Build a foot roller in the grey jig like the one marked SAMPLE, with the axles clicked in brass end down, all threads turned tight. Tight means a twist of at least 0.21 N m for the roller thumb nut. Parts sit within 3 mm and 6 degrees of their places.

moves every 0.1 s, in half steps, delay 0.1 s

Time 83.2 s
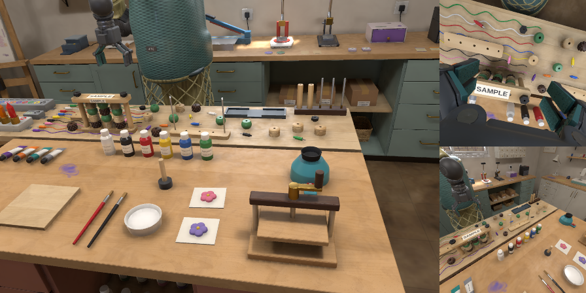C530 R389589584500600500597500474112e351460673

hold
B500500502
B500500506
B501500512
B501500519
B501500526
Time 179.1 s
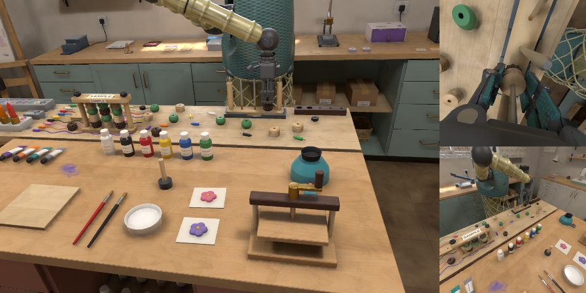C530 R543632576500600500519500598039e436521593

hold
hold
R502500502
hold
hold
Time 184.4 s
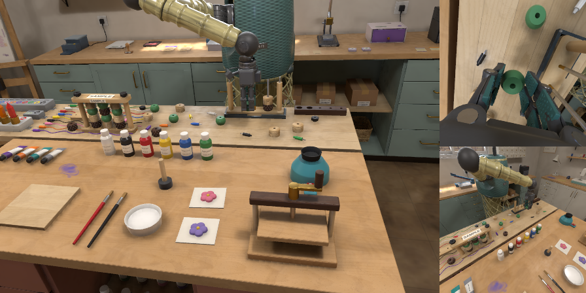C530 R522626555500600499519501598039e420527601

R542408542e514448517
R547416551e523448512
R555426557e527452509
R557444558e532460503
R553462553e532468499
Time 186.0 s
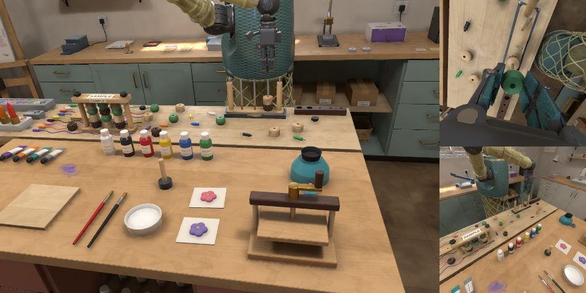C530 R543599576500600500519500598039e432506604

R500532500e501516488
R500532500e501518488
R500530500e501514490
R502528502e503512490
R502532502
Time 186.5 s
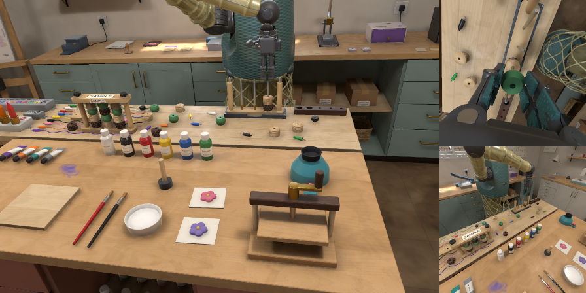C530 R543608576500600500519500598039e432510602

R500540500
R500556500e508524481
R500566500e508532477
R500558500
R500538500
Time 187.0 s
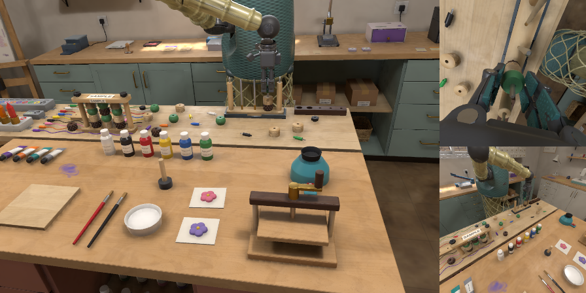C530 R543622576500600500519500598039e434515597

R500516500
R500504500500500500519
hold
hold
hold
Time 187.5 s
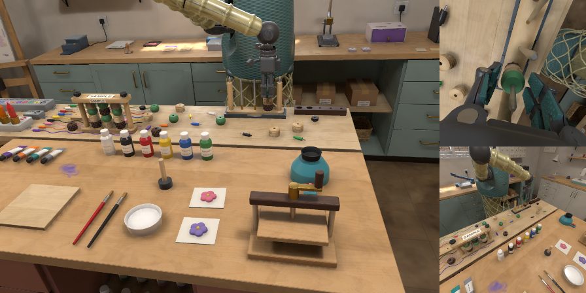C530 R543625576500600500519500598057e435517596

hold
hold
R502486500
R502466502
R500438502e486476521
R502418498e484472525
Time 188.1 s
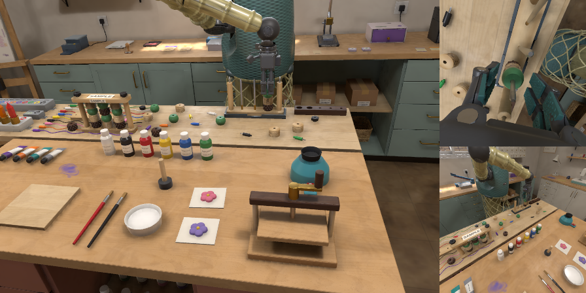C530 R543622576500600500519500598058e435515597

R509412485e496468522
R521424470e511472511
R537454445500500500500e533488487
R549486424e553506467
R552520415e563522454
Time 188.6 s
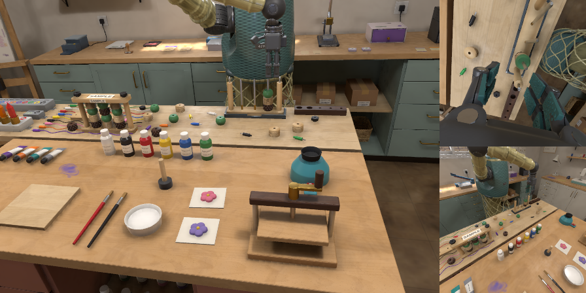C530 R547602570500600500519500598058e436509600

R550544418e563534452
R543566430e559544451
R538582439e553550455
R533590445e550552457
R533592449e548554460
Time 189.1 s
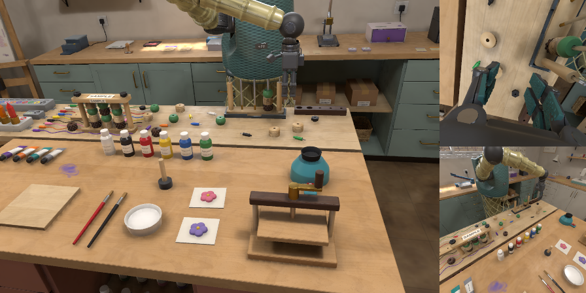C530 R560617548500600501519499598058e452518588

R531590453e546554464
R526584458e541556468
R517564471
R509542485
R505518494
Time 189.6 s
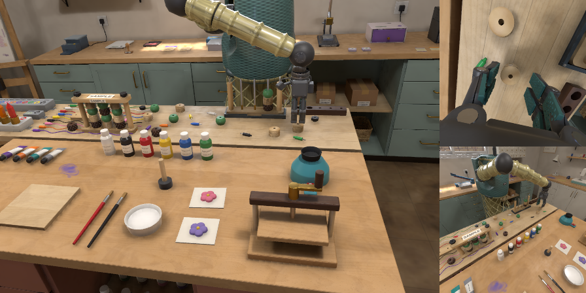C530 R567637538500600501519499598058e464532579

hold
hold
R498516498
R498530498
R500538500e503522492
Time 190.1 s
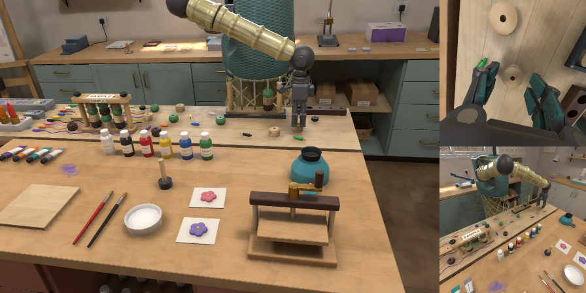C530 R567641537500600500519500598058e465534578

R500534500e503524492
R500520500
hold
hold
R500500500500500500460
R500500500500500500460
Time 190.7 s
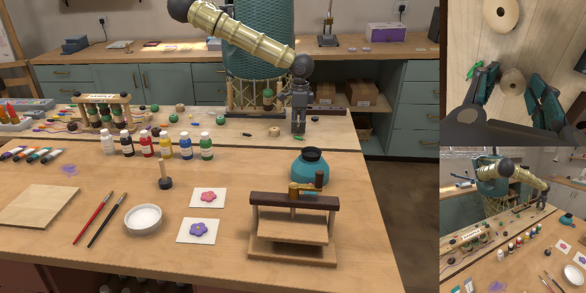C530 R567647537500600500519500598058e466538576

R500500500500500500460
R500498500500500500460
R500498500500500500490
R500500500500500500490
R502500502500500500490
hold
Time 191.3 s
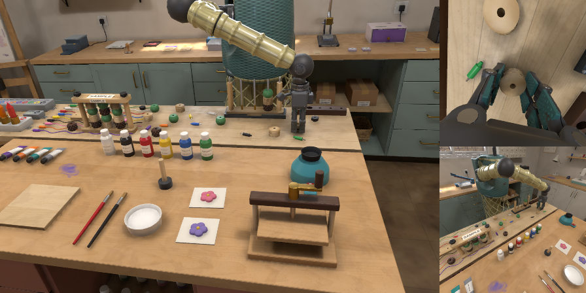C530 R567647537500600500519500598040e466538577

hold
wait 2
R500486500
R498468502
R493440511e483466514
R488420521e474454522
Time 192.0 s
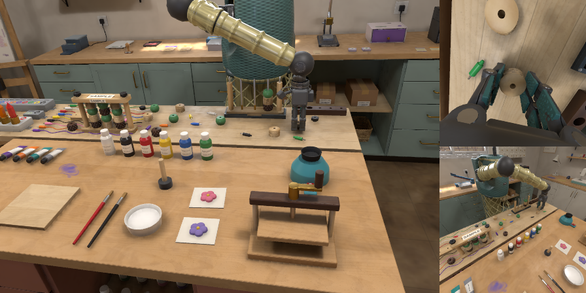C530 R567643537500600500519500598040e465536577

R481408532e465446529
R476408544e459442534
R469412551e452444538
R466414557e450448539
R464418559e448450543
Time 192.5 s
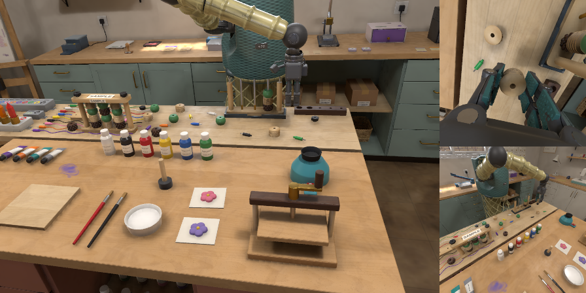C530 R562623545500600499519501598040e455521585

R462422563e447454545
R457434570e445460547
R455446576e443466549
R455466574e446476543
R459484566e452486536
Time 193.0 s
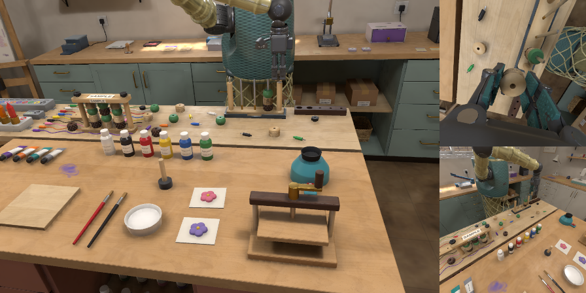C530 R550601564501600499519501598040e440509598

R471496549e468492523
R483500531e481496514
R490500517e491500507
R495502510
R498500504
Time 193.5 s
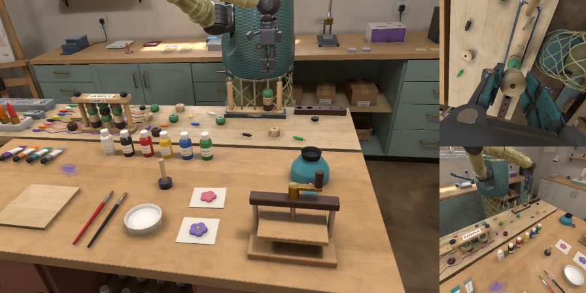C530 R543599576500600500519500598040e432507604

hold
hold
R502514500
R502526500
R500534500
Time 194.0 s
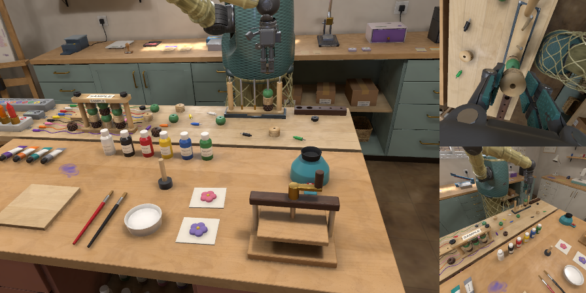C530 R543600576500600500519500598040e431507604

R500532500
R502530502e503514488
R502528502e501516488
R500536500e503514488
R500542500e505518486
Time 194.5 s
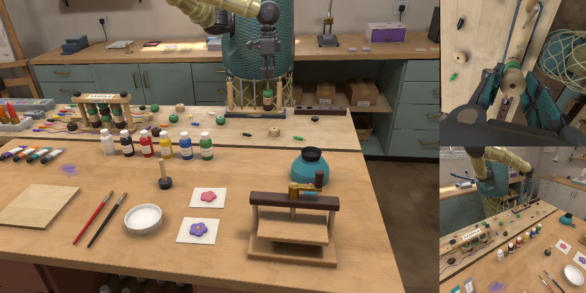C530 R543608577500600500519500598040e433510601

R500540500e505518486
R500532500e505514488
R500518500e503508492
R500506500500500500518
hold
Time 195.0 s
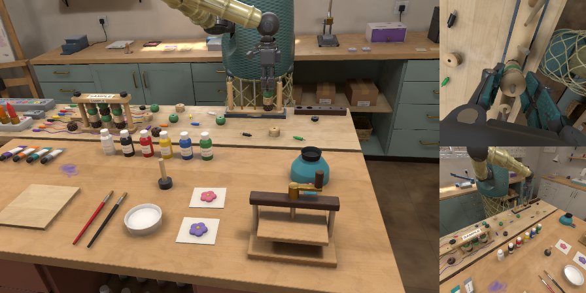C530 R543618576500600500519500598040e434514598

hold
hold
hold
hold
R502484500
R502466500
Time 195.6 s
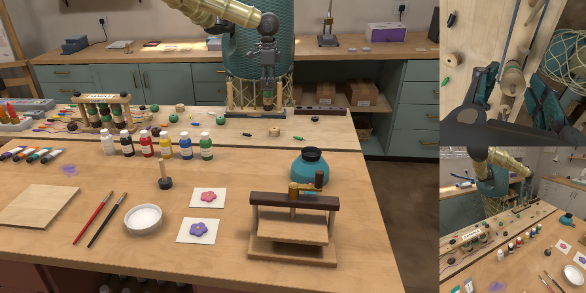C530 R543618576500600500519500598058e434514598

R501440494e492478519
R500426484e490478521
R500440454e499488510
R503472426e511504491
R504516412e521524472
